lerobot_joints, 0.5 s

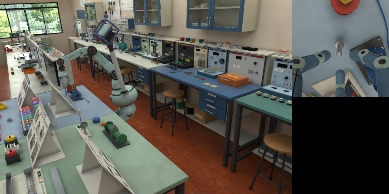R joints -14 20 78 -3 71 -128, 513 122 988, 0 0 -100, -79 62 0, 39, tips 0 -28 147, 24 13 146, -23 13 147. Torso joints 168. Base. Camera 17 2607 1723, -14 -92 -37, -98 17 -5
{"j1.pos": -13.7, "j2.pos": 20.1, "j3.pos": 78.1, "j4.pos": -2.6, "j5.pos": 71.1, "j6.pos": -127.5, "grip.pos": 27, "thumb_x.pos": 0.0, "thumb_y.pos": -28.2, "thumb_z.pos": 146.8, "index_x.pos": 23.7, "index_y.pos": 13.3, "index_z.pos": 146.4, "middle_x.pos": -23.5, "middle_y.pos": 13.3, "middle_z.pos": 146.7, "t1.pos": 168.3, "forward.pos": 0.0, "left.pos": 0.0, "turn_left.pos": 0.0}

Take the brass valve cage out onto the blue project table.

{"j1.pos": -23.6, "j2.pos": 12.1, "j3.pos": 83.3, "j4.pos": -4.4, "j5.pos": 74.6, "j6.pos": -117.5, "grip.pos": 38, "thumb_x.pos": 0.0, "thumb_y.pos": -35.0, "thumb_z.pos": 146.7, "index_x.pos": 30.3, "index_y.pos": 17.7, "index_z.pos": 146.4, "middle_x.pos": -30.1, "middle_y.pos": 17.7, "middle_z.pos": 146.7, "t1.pos": 168.3, "forward.pos": 0.0, "left.pos": 0.0, "turn_left.pos": 0.0}
